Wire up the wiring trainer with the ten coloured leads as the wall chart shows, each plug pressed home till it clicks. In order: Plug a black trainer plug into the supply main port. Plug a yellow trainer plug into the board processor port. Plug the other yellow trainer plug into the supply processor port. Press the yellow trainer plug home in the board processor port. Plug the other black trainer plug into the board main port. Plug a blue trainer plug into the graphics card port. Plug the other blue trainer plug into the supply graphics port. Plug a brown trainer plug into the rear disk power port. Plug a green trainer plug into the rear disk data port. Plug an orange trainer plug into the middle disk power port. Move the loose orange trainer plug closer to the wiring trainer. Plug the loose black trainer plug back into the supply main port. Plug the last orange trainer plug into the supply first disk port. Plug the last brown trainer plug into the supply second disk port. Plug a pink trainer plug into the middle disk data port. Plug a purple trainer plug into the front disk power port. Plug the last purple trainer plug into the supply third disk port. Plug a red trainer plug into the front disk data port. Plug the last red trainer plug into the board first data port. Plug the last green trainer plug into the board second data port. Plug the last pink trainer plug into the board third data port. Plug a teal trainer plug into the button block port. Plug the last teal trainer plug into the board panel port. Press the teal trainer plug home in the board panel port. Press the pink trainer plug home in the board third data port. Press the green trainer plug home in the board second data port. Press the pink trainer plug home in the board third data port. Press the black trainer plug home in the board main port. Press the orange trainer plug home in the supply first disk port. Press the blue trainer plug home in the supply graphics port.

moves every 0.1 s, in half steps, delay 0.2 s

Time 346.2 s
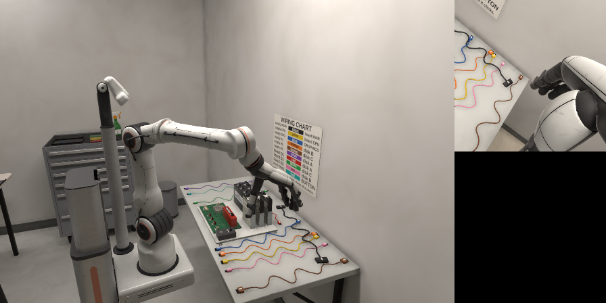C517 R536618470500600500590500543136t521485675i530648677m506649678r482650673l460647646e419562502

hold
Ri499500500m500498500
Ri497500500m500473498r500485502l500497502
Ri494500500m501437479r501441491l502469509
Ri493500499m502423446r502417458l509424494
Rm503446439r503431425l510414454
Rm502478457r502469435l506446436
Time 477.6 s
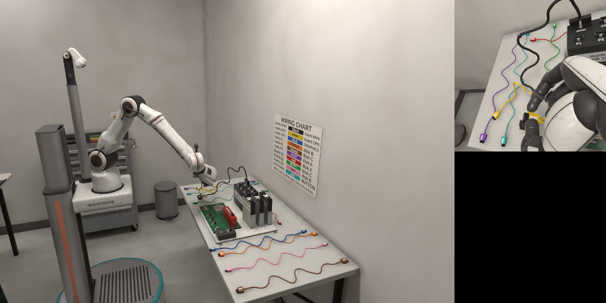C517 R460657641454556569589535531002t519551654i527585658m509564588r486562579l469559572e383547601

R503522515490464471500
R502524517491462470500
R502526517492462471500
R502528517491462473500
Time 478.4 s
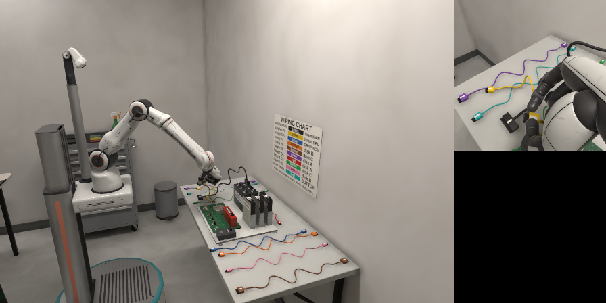C517 R462671646458586529563504577002t519551654i527585658m509564588r486562579l469559572e391552607

R504548524497460475500
R507558526497462478500
R509566527498466483500
R507562523499478492500
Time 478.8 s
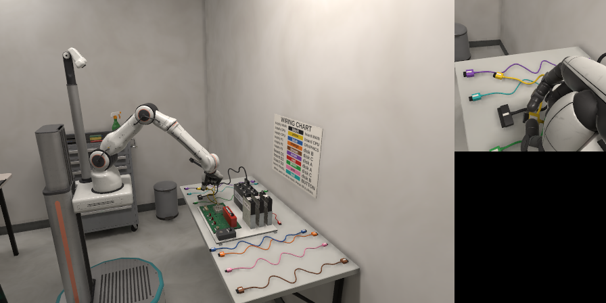C517 R464682650468594515536498593002t519551654i527585658m509564588r486562579l469559572e397558610

R505554517501490498500
R504538508500496500500
R499530504
R499520502500502500500
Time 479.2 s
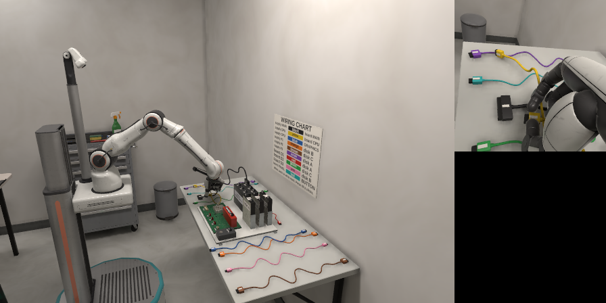C517 R466695655471595509522497598002t518551653i527585658m509564588r486562579l469559572e404567614

R498518499t508516494i502482490
R498514499t508511496i501486492
R498510499t507507498i500490495r499500499
R500506500
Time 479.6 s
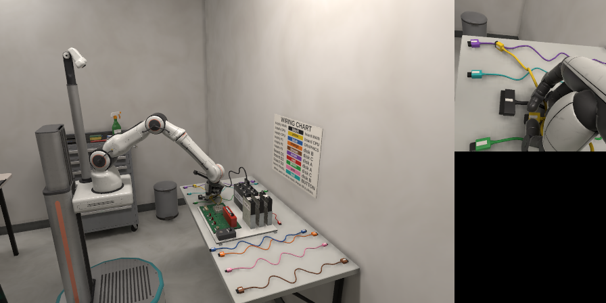C517 R466700655470595509522498597002t519551654i526585658m509564588r486562579l469559572e407571614

R498506499
Rt503511495i502489494
Rt503512495i503488494
Rt503514494i503486493r500500501
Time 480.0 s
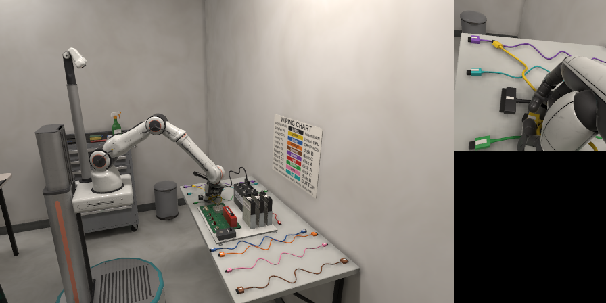C517 R467701655471595509522498597004t523549655i525584658m509564588r485561579l469559572e407572614

Rt503516493i503485492
Rt503518492i503483491
R497502500t502516492i502484491m500499502l500500501
R497500500t502506496i500493495m500498507r500499502l502497503
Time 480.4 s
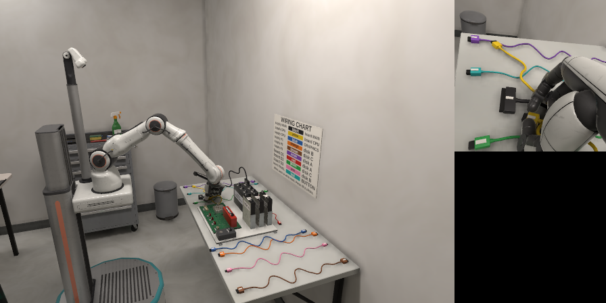C517 R467701655471595509522497597004t524549655i526584657m509564588r485561580l469559572e407572614

R498498499t501494499i498505498m499501510r500497509l501498506
Rt501489501i498510499m499499513r500496511l501498507
Rt500488502i498512500m500499510r500498509l500499505
Rt500493501i499507501m500498506r500499507
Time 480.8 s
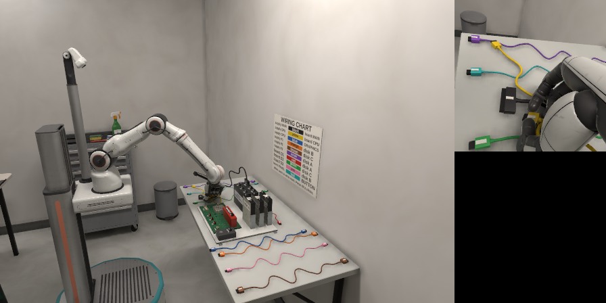C517 R467701655471595509522498597006t525547654i526586655m509564597r486559586l469557577e407572614

R497496500t500499499l501500504
R499492502i500499500m500500501r500500502l501500504
R504484495500500503500l501500505
R512478482501498511500l501499505
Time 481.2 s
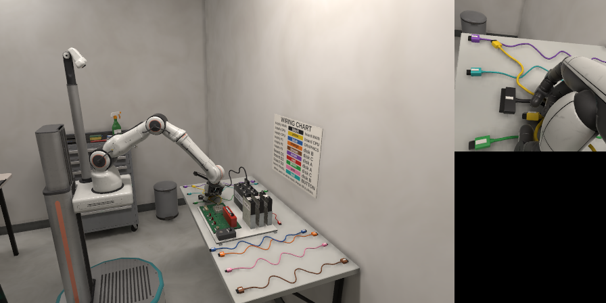C517 R467701655471595509522498597019t524538655i524595656m509562605r486557594l469556581e407572614

R517472472502496520500
R519474469503494522500
R520474472503494522500
R514480476502496520500l500500499
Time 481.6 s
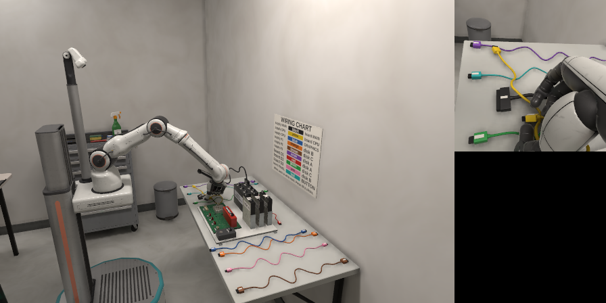C517 R469696651462592509520499598018t524539654i524595656m509562605r486557595l470555587e409575613

R508486483502498514500l500500498
R502492494l500500498
R498496499l500500498
hold
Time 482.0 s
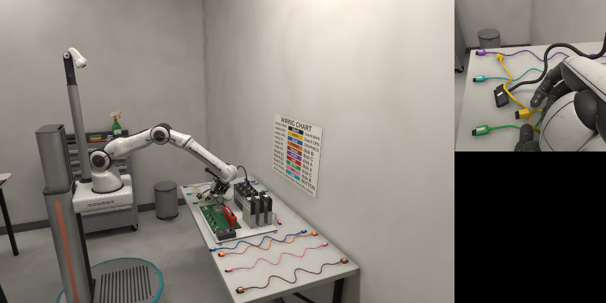C517 R472692647451587509518500598018t524539654i524595656m509562605r486557594l470555586e413584610

hold
hold
hold
hold
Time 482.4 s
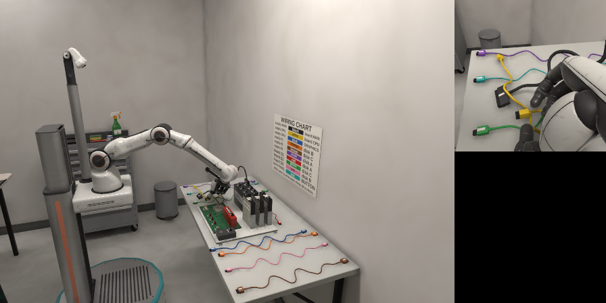C517 R472692647451587509518500598018t524539654i524595656m509562605r486557594l470555585e414585610

hold
R495500509498488499500t500503500i500497500
R492502517498476499500t500505500i500495500
R488504521498468499500
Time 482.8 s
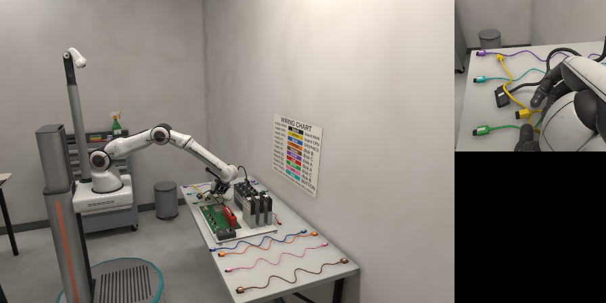C517 R472692647451587509517500599018t524539654i524595656m509562605r486557594l470555585e414585610

R489504517501462498500t500502499i500497499m500500499r500500499l501500499
R490506515501458498500t500499500i500499500m500501500l501500500
R493508512498458499500t500499499i500497499m500501500
R492510514498460499500t501506498i502491497m500500497r500501497l500501497
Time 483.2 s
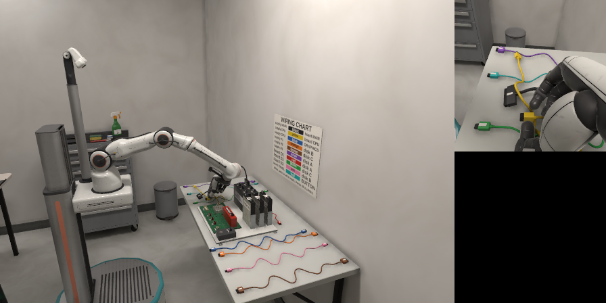C517 R470693650452588498495500600011t524543654i525590656m509562605r486557594l470555585e416591615

R492516514500466500500t500501500i500499500m500500501r500500501l500501500
R491522511500480500500t500500501r500500501l500500501
R492526507i499505502
R496520502
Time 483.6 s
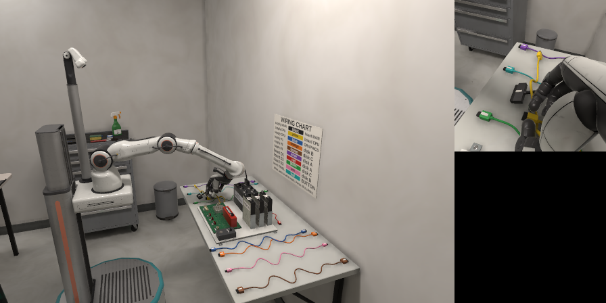C517 R469696652456589484465500594007t525545653i525586655m509562604r486557593l470556583e418600622

R497514500
R498508499
R498504499
R498502499
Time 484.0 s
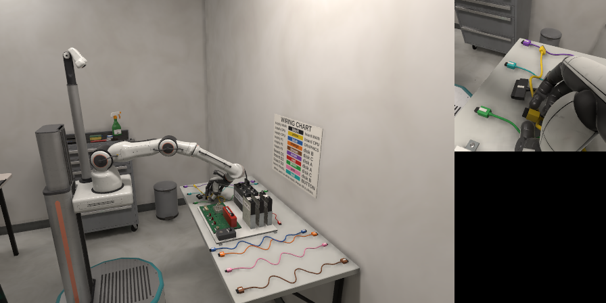C517 R468700653456588483464500593011t525544654i525589656m509562606r486557594l470555585e419604623

hold
hold
Rt499500501
Rt500504500i500498500
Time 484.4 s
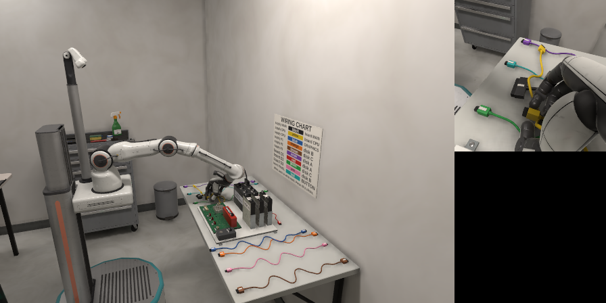C517 R468701653456588483464500593011t525544654i525589656m509562606r486557594l470555585e419605623

R500496503t500507500i500495500
R501492506t500505500
Rt500503500i501495500
Rt500502500i501495500
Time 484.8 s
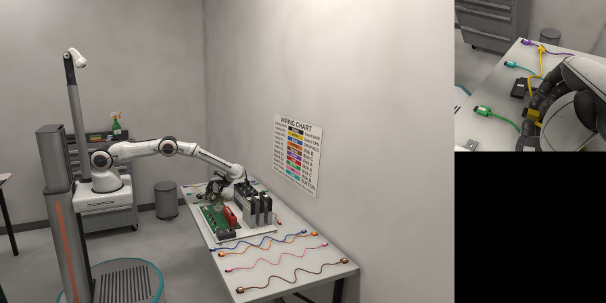C517 R469700653456588483464500593005t525548655i525587657m509562606r486557594l470555585e419605623

R497498500t500502500i501495500
Rt500503500i500495500
Rt500499500i500499500
Rt501507497i501493496m500500498r500500498l500500498
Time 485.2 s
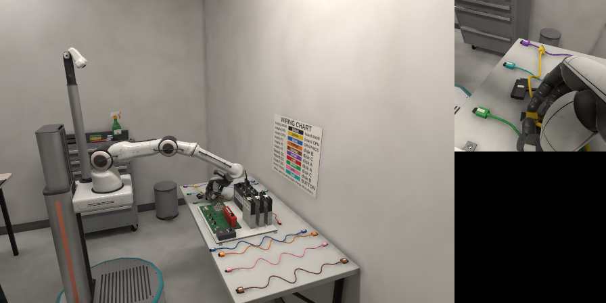C517 R469700654456588483464500593000t525550655i526582657m509562606r486557594l470555585e419605624

Rt502514493i503486492m500499495r500500496l501500496
Rt502520490i503481489r500500496l501501496
Rm500500495r500500496l501501496
Rm500500495r500500496l501501496
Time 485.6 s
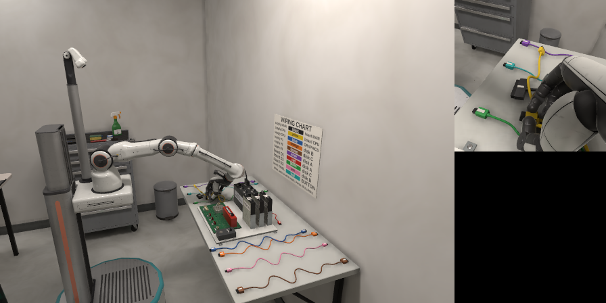C517 R469700654456588483464500593000t525552654i527580657m509562602r486557591l470556582e419605624

Ri496483490r500501496
Rm500500496r500501496l500501497
Rm500500496r500501496l500501497
Rt505519490i504480488m500500496r499501496l500501497
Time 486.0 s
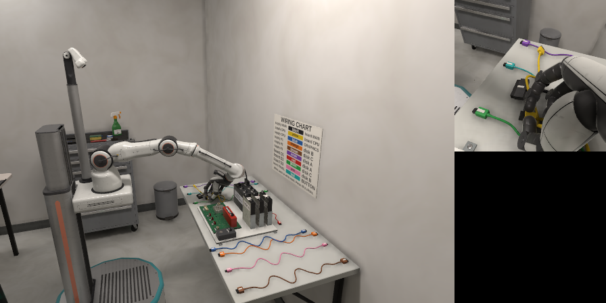C517 R469700654456588483464500593000t523553654i529580657m509561597r486557586l470557577e419605624

Rt505519491i504481489m500500496r499501496l500501497
R498494499t505517492i504482490m500501497r499501497
R497488500t505516492i504483490r500502498l500501498
R497478500t504515493i503484491m500502498
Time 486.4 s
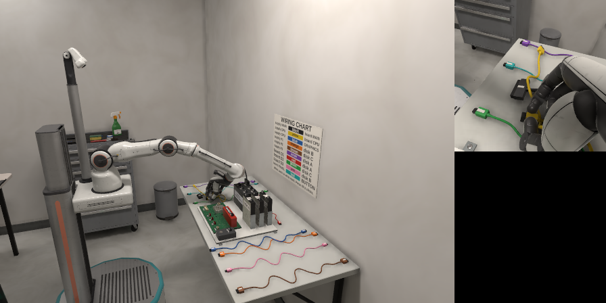C517 R469700654456588483464500593000t522553654i526580658m509562592r486558582l469558574e419605624

R496470499i501485491r500502499
R494454498t502514493i498486492
R493440499500502500500
R493422502499506502500
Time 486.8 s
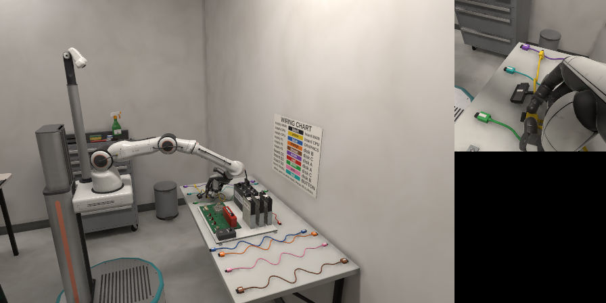C517 R468695654456588483464500593000t521552655i526579658m509564589r486560580l469559572e418601624

R491410505499510504500
R488404508498514509500t504514494i501486492
R487404510496520515500
R488412511498524516500
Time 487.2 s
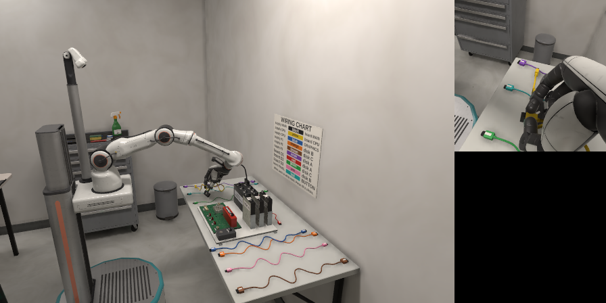C517 R466678655454588485470500595000t522553655i527579658m509564589r486560579l469559572e415589623

R488426511498522516500
R490446510497518513500
R493460509498514509500
R493474505499508507500
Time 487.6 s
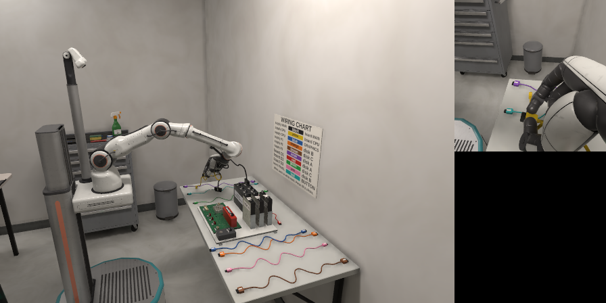C517 R464660657444582491485500599000t522552655i526579658m509564589r486561579l469559572e411580621

R495484503501504506500
R497492500
hold
hold
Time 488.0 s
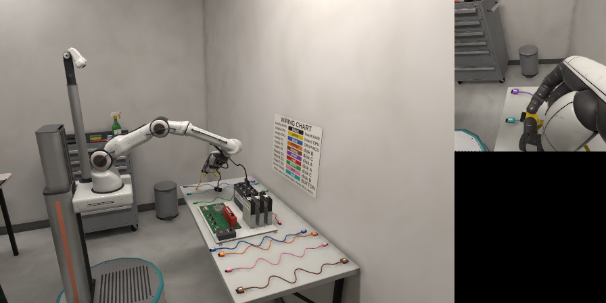C517 R463655659440580494491500600000t522552655i526579658m509564589r486561579l469559572e410577621

hold
R498488503500506503500
R494474508499510504500
R490454510499514507500
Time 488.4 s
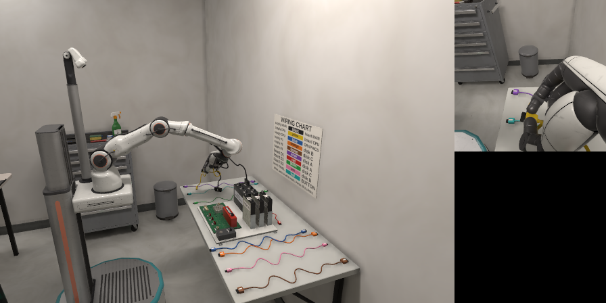C517 R463655659440579494491500600000t522552655i526579658m509564589r486561579l469559572e410577620

R489438514500520510500
R487424520502528514500
R483414525503532518500
R480408528504534521500
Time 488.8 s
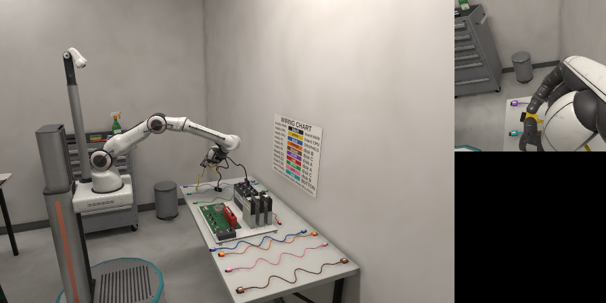C517 R461644662434575502504501600000t522552655i526579658m509564589r486561579l469559572e407572619

R479412529505536522500
R479414529508538522500
R479416529509538520500
R479418532509538520500
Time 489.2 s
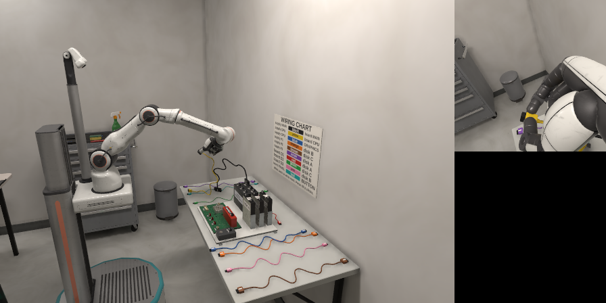C517 R456625670426563523530500595000t522552655i526579658m509564589r486561579l469559572e399560617

R477420535512538520500
R476424537513538518500
R475422539515538517500
R473422540515536517500
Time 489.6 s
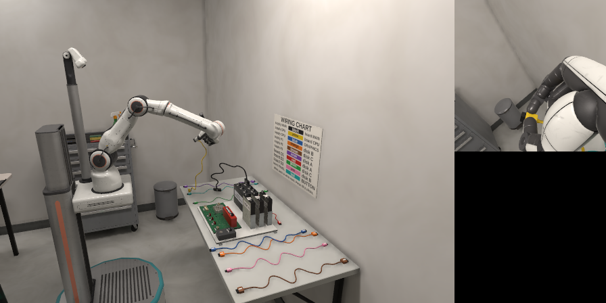C517 R452607678428549548556500583000t522552655i526579658m509564589r486561579l469559572e386548615

R474424543516536515500
R474426546517536514500
R472428544517536514500
R472430544517536511500
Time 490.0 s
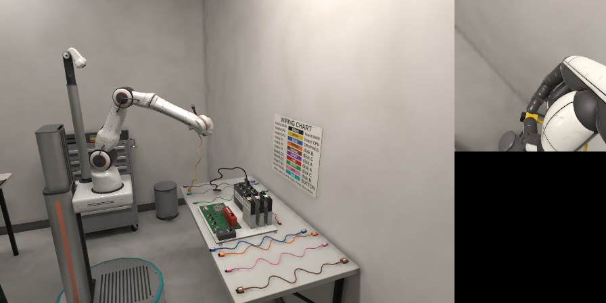C517 R447590689439534571576500565000t522552655i526579658m509564589r486561579l469559572e369537615

R474436543517534508500
R478450534515526507500
R484464526511520506500
R489474517508514503500
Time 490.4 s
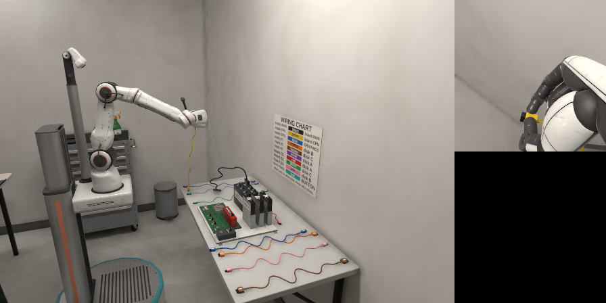C517 R443574699457519588590500544000t522552655i526579658m509564589r486561579l469559572e348531616

R491480511506510502500
R495486506504506501500
R496492505503504500500
hold
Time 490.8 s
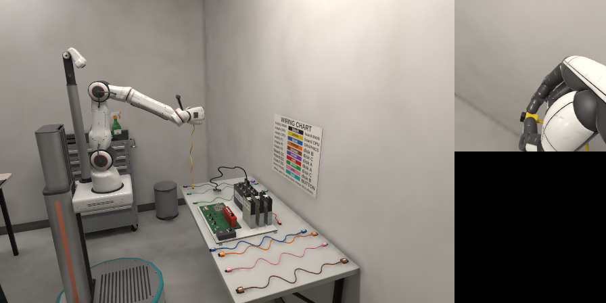C517 R442569703464513592593500536000t522552655i526579658m509564589r486561579l469559572e339529615

hold
R498498499
hold
hold
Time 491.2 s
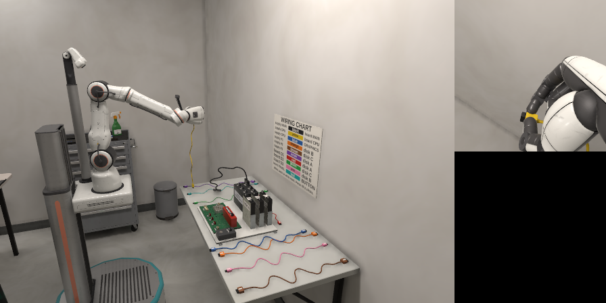C517 R441568704466512593594500534000t522552655i526579658m509564589r486561579l469559572e338529615

hold
hold
hold
hold
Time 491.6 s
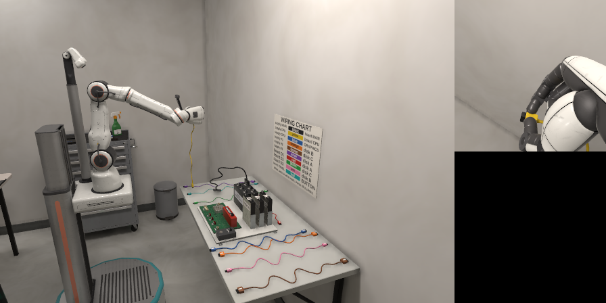C517 R441568704466512593594500534000t522552655i526579658m509564589r486561579l469559572e338529615

hold
hold
hold
hold
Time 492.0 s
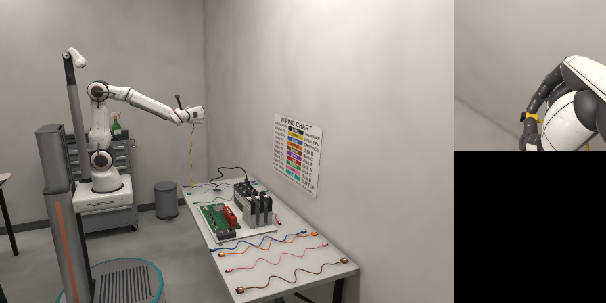C517 R441568704466512593594500534000t522552655i526579658m509564589r486561579l469559572e338529615

hold
hold
hold
hold
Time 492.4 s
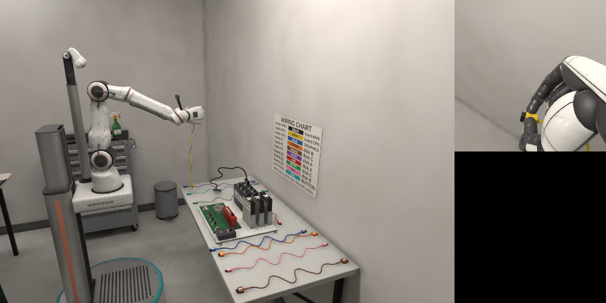C517 R441568704466512593594500534000t522552655i526579658m509564589r486561579l469559572e338529615

hold
hold
B507500500
B521500500
B537500500
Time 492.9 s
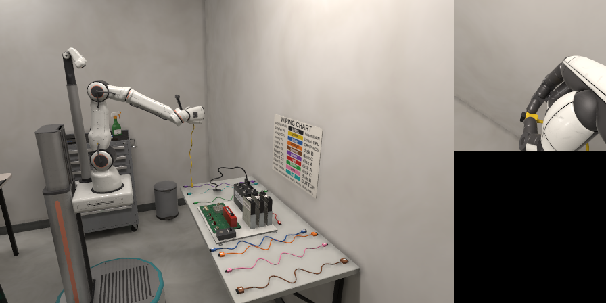C517 R441568704466512593594500534000t522552655i526579658m509564589r486561579l469559572e338529615

B549500500
B555500501
B556500501
B551500500
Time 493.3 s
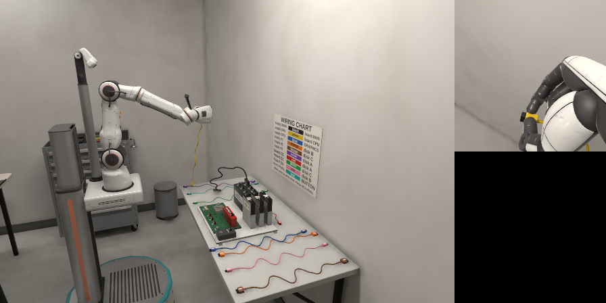C517 R457568710466512593594500534000t522552655i526579658m509564589r486561579l469559572e350529620

B542500500
B528500500
B513500500
hold
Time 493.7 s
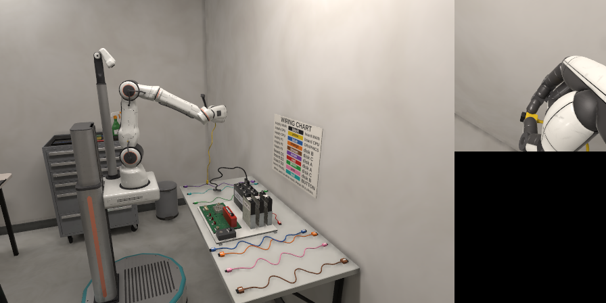C517 R477569717465512593594500535000t522552655i526579658m509564589r486561579l469559572e372529627

hold
hold
hold
hold
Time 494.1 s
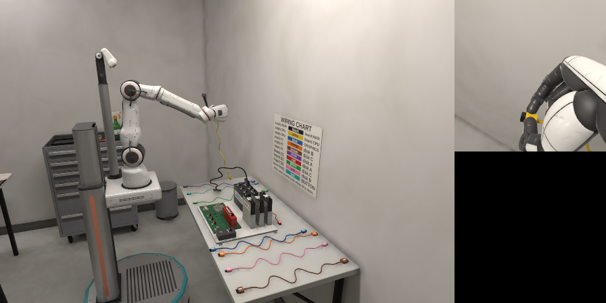C517 R478568717466512593594500535000t522552655i526579658m509564589r486561579l469559572e374529628

hold
hold
hold
R500498500
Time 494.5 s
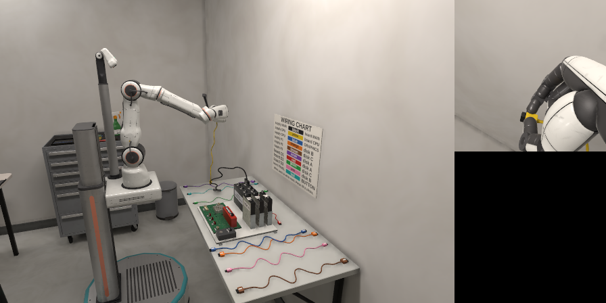C517 R478568718466512593594500535000t522552655i526579658m509564589r486561579l469559572e375529629

R504500501
R508500503
R512498507
R518498512
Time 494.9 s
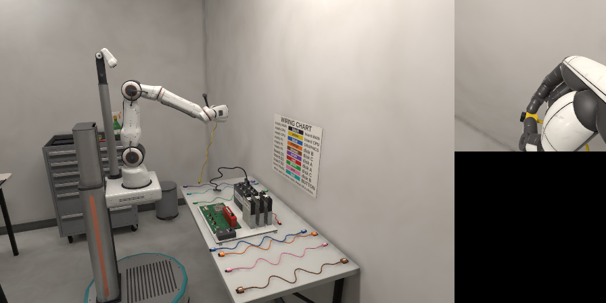C517 R479569718466512593594500535000t522552655i526579658m509564589r486561579l469559572e375529629

R528500517
R535498520
R541498525
R547498527
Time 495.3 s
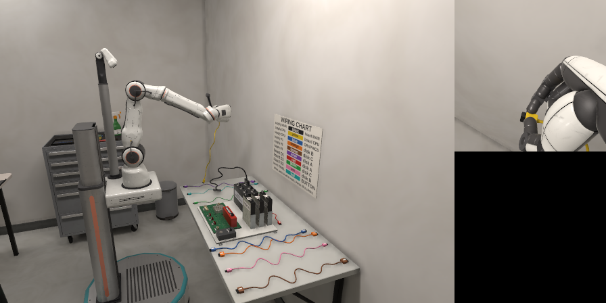C517 R484569721465512593594500535000t522552655i526579658m509564589r486561579l469559572e380530630

R556498532
R559500534
R561500539
R563498540
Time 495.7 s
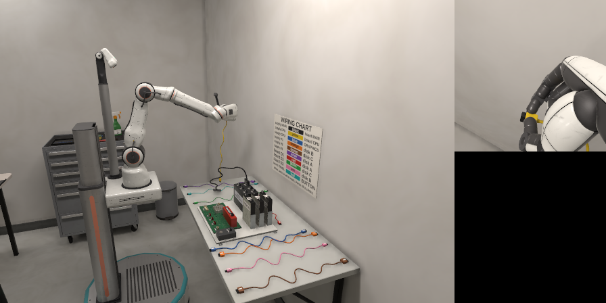C517 R495568728465512593593500536000t522552655i526579658m509564589r486561579l469559572e391532633

R561498539
R560498537
R558498533
R552496531
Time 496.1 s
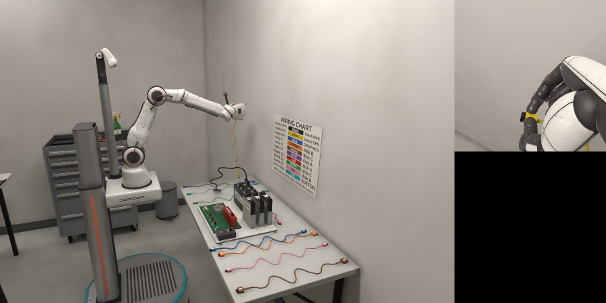C517 R509569737464512593593500536000t522552655i526579658m509564589r486561579l469559572e404537637

R543496526
R537496521
R529498515
R521498512
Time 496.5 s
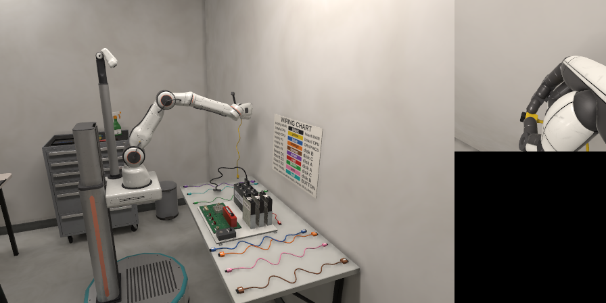C517 R520569744464512593593500536000t522552655i526579658m509564589r486561579l469559572e415543642

R515496507
R509496505
R504498501
hold
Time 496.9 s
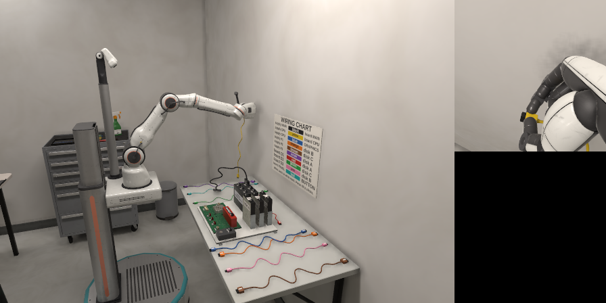C517 R525569747465512593594500535000t522552655i526579658m509564589r486561579l469559572e419547644

hold
hold
hold
hold
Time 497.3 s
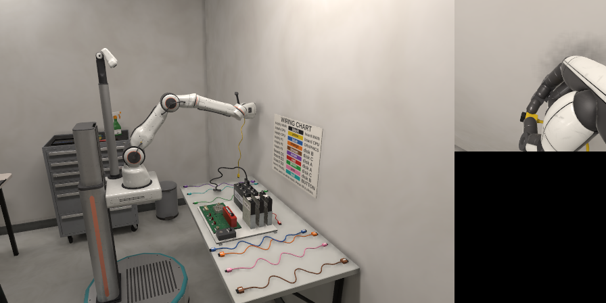C517 R525569747466512593594500535000t522552655i526579658m509564589r486561579l469559572e420547644

R498496496
hold
hold
hold
